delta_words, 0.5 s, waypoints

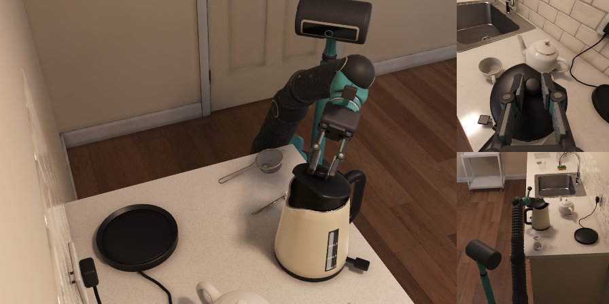R 173 666 733, -37 36 -86, -93 -19 32, 23. Camera 1824, -1 65 76, 100 1 0

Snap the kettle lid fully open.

R right 34 up 26 away 21 tipnear 2 cw 7 tipleft 21 close 6
